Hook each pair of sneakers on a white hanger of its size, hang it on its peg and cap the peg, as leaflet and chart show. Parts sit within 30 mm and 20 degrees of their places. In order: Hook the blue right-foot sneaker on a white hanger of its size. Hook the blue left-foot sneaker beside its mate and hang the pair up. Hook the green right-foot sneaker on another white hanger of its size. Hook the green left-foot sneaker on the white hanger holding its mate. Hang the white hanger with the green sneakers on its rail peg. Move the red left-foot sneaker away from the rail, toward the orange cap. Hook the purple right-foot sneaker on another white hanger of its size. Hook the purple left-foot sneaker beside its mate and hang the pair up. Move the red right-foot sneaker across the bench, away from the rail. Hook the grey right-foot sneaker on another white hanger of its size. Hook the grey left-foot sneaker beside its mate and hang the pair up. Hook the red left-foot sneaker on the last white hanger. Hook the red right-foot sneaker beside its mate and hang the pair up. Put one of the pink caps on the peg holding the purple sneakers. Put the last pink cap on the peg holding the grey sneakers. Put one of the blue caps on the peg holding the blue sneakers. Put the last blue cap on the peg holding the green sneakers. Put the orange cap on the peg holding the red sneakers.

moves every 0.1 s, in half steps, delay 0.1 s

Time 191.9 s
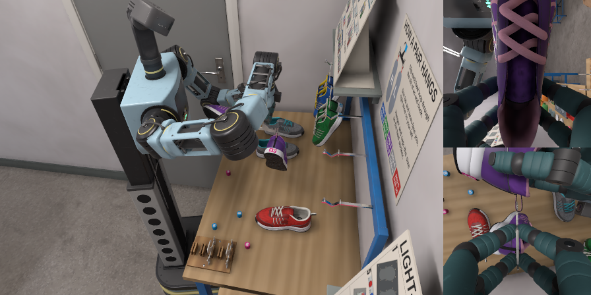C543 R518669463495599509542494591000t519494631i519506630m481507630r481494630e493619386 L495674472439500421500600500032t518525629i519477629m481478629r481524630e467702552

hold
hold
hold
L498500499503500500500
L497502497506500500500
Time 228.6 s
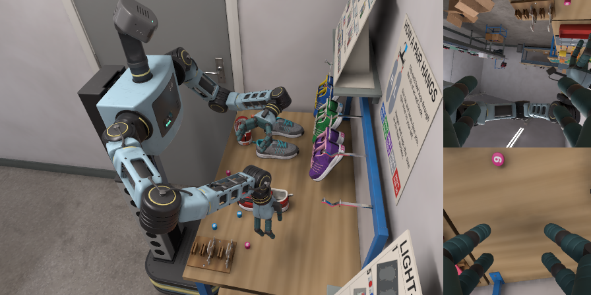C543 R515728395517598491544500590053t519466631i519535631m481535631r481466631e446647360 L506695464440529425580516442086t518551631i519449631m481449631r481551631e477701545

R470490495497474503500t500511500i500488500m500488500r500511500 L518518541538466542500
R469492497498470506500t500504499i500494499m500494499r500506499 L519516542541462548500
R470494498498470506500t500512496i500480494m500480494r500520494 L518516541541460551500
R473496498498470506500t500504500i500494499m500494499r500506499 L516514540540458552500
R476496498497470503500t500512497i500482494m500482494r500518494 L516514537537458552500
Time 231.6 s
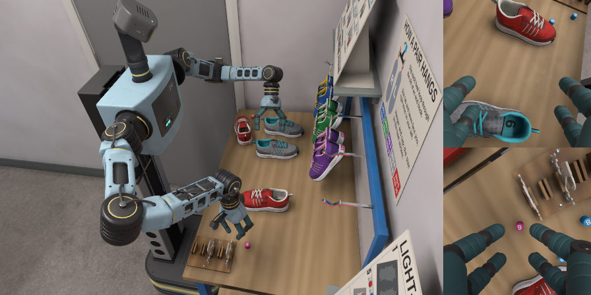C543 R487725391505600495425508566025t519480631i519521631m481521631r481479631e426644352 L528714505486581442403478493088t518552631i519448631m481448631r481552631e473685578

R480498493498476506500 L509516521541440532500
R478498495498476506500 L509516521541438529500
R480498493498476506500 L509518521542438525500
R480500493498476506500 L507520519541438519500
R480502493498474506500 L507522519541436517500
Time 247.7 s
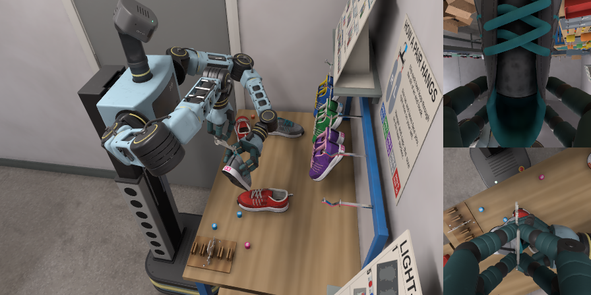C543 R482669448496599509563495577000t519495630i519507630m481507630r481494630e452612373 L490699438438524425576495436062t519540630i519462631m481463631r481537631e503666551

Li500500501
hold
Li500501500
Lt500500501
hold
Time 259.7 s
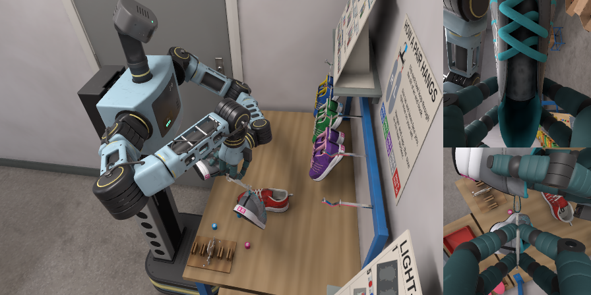C543 R491669404496599509563495578000t519495631i519507630m481507630r481494630e431625356 L471674418421500439500600500033t518526629i519477629m481478629r481525629e497682526

L498500506
hold
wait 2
L500498503503502503500
L502498501506504502500i499528487m499527487r499469486
L502500501506504502500
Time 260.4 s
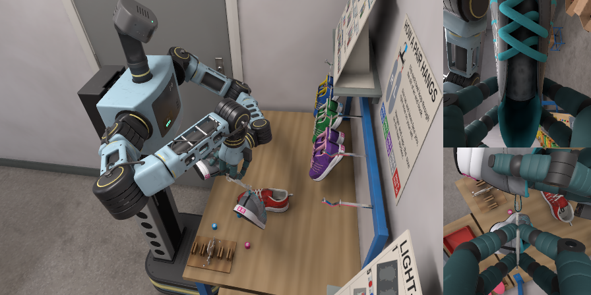C543 R491669404496599509563496578000t519495631i519507630m481507630r481494630e431625356 L471674418421500439500600501033t518526629i519477629m481478629r481525629e497682526

hold
L499500502503502503500
Li499528487m499527487r499469486
L499500504i499528487m499527487r499469486
Li499528487m499527487r499469486
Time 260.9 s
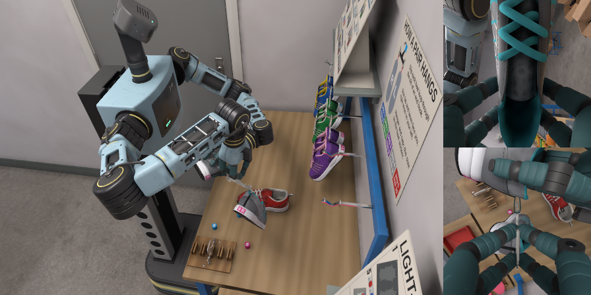C543 R491669404496599509563496578000t519495631i519507630m481507630r481494630e431625356 L472674418419501441498600504033t518526629i519477629m481478629r481525629e497681525

Li499528487m499527487r499469486
Ri500462468r500534474 L497498503i499528487m499527487r499469486
Li499528487m499527487r499469486
L497500503i499528487m499527487r499469486
L497502503i499528487m499527487r499469486
L497504503i499528487m499527487r499468486
L497506503i499528487m499527487r499468486
L497506503i499528487m499527487r499468486
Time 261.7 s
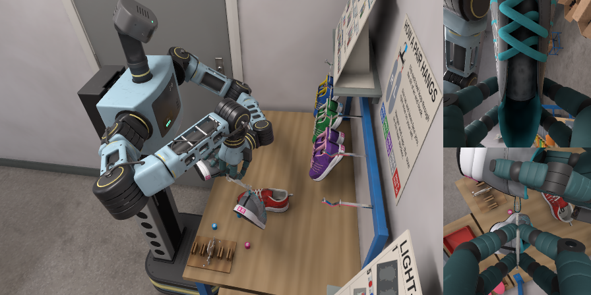C543 R491669404496599509563495578000t519495631i519507630m481507630r481494630e431625356 L472675418419501441498600504033t518526629i519477629m481478629r481525629e497682525

L500506503i499528487m499527487r499469486
L500506503i499528487m499527488r499469486
Li499528487m499527488r499468486
Li499528487m499527487r499468486
L497498503i499528487m499527487r499468486
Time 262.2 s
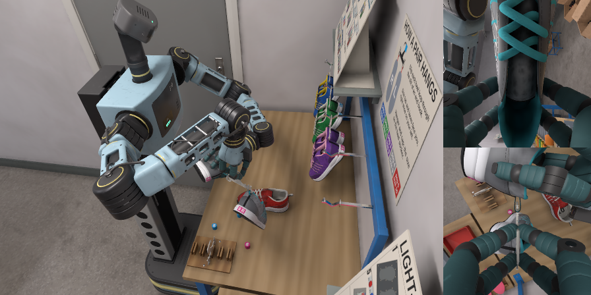C543 R492669404496599509563496578000t519495631i519507630m481507630r481494630e431625356 L472677418419501441498600504033t518526629i519477629m481478629r481525629e497682525

Li499528487m499527488r499468486
Li499528487m499527488r499468486
Li499528487m499527488r499468486
L497504503i499528487m499527487r499468486
L497508503i499528487m499527487r499468486
L497514503i499528487m499527488r499468486e500500500
L499516504i499528487m499527488r499468486
L499516504i499528487m499527488r499468486
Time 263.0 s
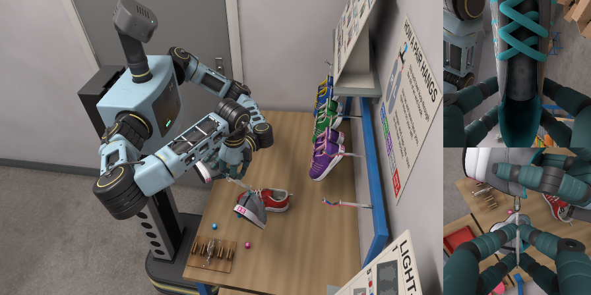C543 R491669404496599509563496578000t519495631i519507630m481507630r481494630e431625356 L472678418419501441498600504033t518526629i519477629m481478629r481525630e496683525

L499516504498500499500i499528487m499527488r499468486
L497518503494500492500i499528487m499527487r499468485
L497520503487500484500i499528487m499527487r499468485
L497526503476500469500i499528487m499527488r499468486
L500530503465500457500i499528487m499527488r499468486
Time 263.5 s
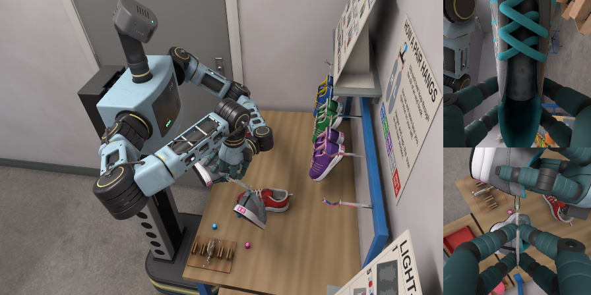C543 R492669404496599509563496578000t519495631i519507630m481507630r481494630e431625356 L472683418419502441502600500033t518526629i519477629m481478629r481525629e496684525

L506534500456502447500i499528487m499527487r499468485e497502497
L510536495451502440500i499528487m499527487r499468485e497502495
L513538490449502436500i499528487m499527487r499468485e498502493
L518536489449502436500i499528487m499527487r499468485e495504493
L519530487449502436500i499528487m499527487r499468485e495504493
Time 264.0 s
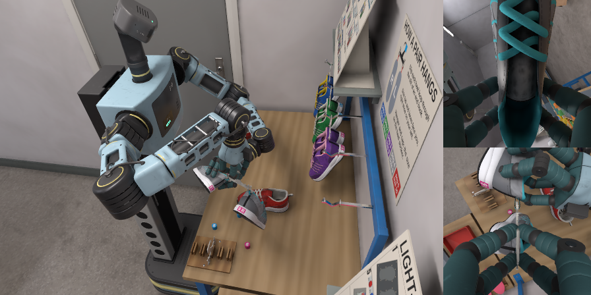C543 R492669404496599509563496578000t519495631i519507630m481507630r481494630e431625356 L474691417422514439541586468033t518526629i519477629m481478629r481525629e494685524

L520526486451502437500i499528487m499527487r499468485e495504493
L521522484454500443500i498528487m499527487r499468485e495504493
L524516484457500445500i498528487m498527487r499468485
L523512485462500452500i498528487m498527487r499468485
L519508487465502457500i498528487m498527487r499468485
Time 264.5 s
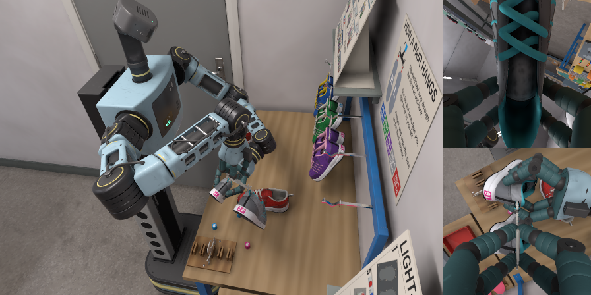C543 R491669404496599509563496578000t519495631i519507630m481507630r481494630e431625356 L479697413430524433570541442033t518526629i519477629m481478629r481525629e493686523

L515504489473502467500i498528487m498527487r499468485
L511502491479500475500t500489498i499522492m499521492r499475491
L507502495487498484500t500496499i500508498m500507498r500491498
Lt500501500i500499500m500499500r500501500
Lt500503500i500497500m500497500r500503500
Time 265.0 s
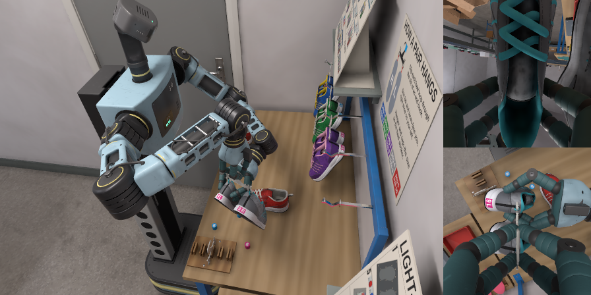C543 R491669404496599509563496578000t519495631i519507630m481507630r481494630e431625356 L483699410436527428576510436035t518527630i519476630m481478629r481526630e492688522

L497498503500500500500t500504500i500496500m500496500r500504500
Lt500514501i500484501m500483501r500514501
L497498503t501516501i500481501m500480501r500516501
Lt500509501i500488501m500486501r500511501
Lt500501500m500495500r500504500
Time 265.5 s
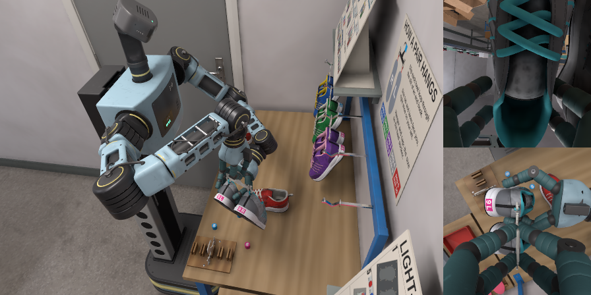C543 R491669404496599509563496578000t519495631i519507630m481507630r481494630e431625356 L483699410437527427577509436063t518541631i519462631m481463631r481538631e492688522

Rt500523487
hold
hold
hold
L502498507
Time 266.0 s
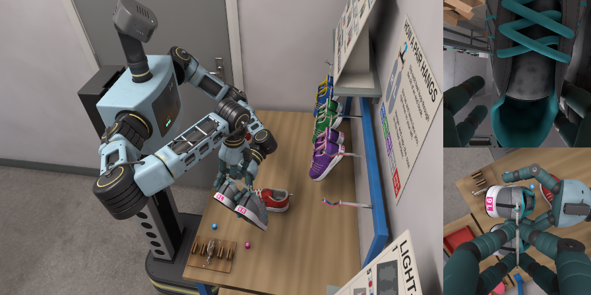C543 R491669404496599509563496578000t519495631i519507630m481507630r481494630e431625356 L483699410437527427577509436069t518542631i519458631m481458631r481542631e492688522

L507496514
R497498503 L516492524
L526486535
R499496502 L537480550e517488533
R504492498498496499500 L545478559
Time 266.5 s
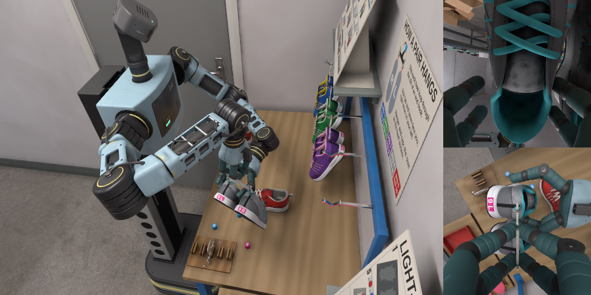C543 R491669404496599509563495578000t519495631i519507630m481507630r481494630e431625356 L486698413437527427577509437069t518542631i519458631m481458631r481542631e493687524

R520480488498484496500 L546478557
R538470477498472493500 L541480551
R547470472498462490500 L525488532
R550476475495454488500 L510492516
R547484482492450488500
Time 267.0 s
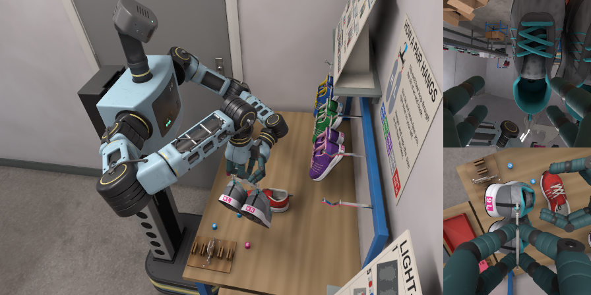C543 R497666400498600508550494586000t519495631i519507630m481507630r481494630e434624357 L495694424437527427577509437069t518542631i519458631m481458631r481542631e495685532

R545492491492450488500
R543496499492450488500e527492515 L497500503
R541500504492450488500e527492515
R539500510491450489500e527494515
R538502514491450489500e528496516
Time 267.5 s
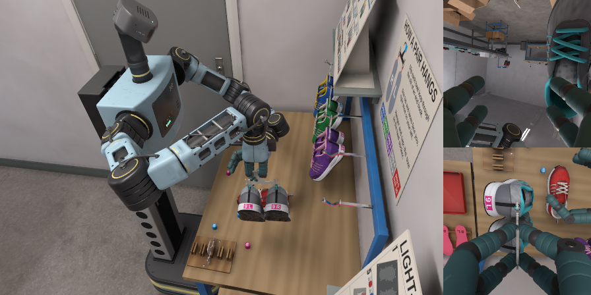C543 R508664397504600503513496599000t519495631i519507630m481507630r481494630e439623360 L496694424437527427577509436069t518542631i519458631m481458631r481542631e495685532

R536502520491450489500
R536504523488450490500
R535504527488450490500
R534502531487452491500
R534502534487452491500
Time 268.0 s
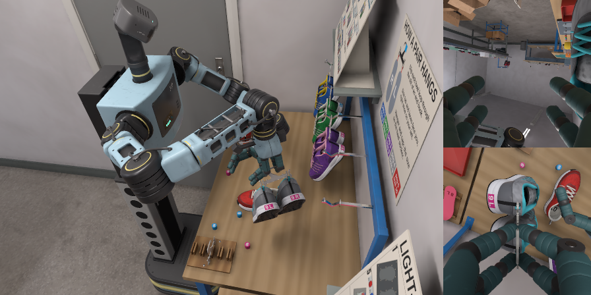C543 R517666400510599498474505597000t519495631i519507630m481507630r481494630e446622364 L496694424437527427577509436069t518542631i519458631m481458631r481542631e495685532

R534502537487452491500
R534502540487452491500e532492527
R533502544484452491500e534490531
R534500547482452493500e534490534
R534500550482452493500e536492538
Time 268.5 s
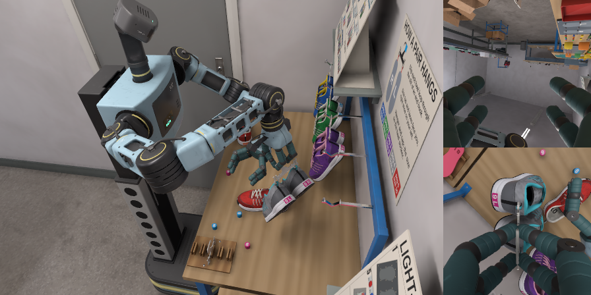C543 R526667408517598492441517579000t519495631i519507630m481507630r481494630e453621370 L496694424437527427577509436069t518542631i519458631m481458631r481542631e495685532

R535498551482452493500
R535498551482454493500
R535498548484456494500
R533498544483460496500
R529498537485466496500
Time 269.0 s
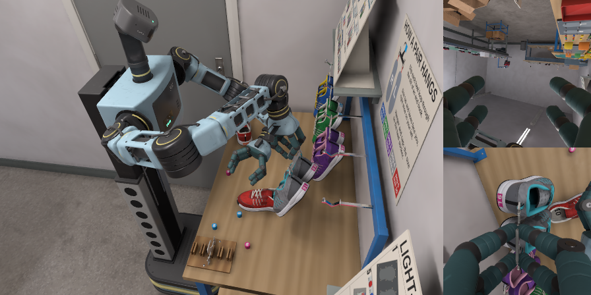C543 R535667419525596487418528549000t519494631i519507630m481506630r481494630e461620378 L496694424437527427577509436069t518542631i519458631m481458631r481542631e495685532

R525496532487472497500t499524485i500463469m500464471r500534473
R523496522490478497500
R520496517491482498500
R512498510494488498500
R509498505497492497500
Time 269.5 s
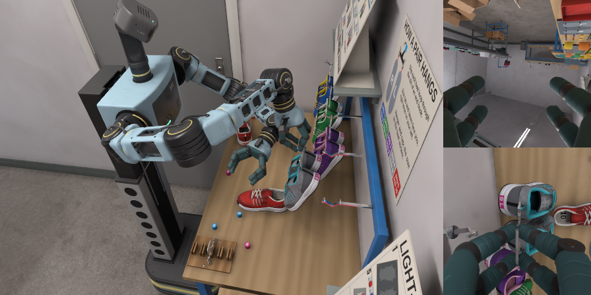C543 R541667425529594483410533527000t518494631i519507630m481507630r481494630e466620385 L496694424437527427577509436069t518542631i519458631m481458631r481542631e495685532

hold
hold
hold
R496496502498500499500
hold
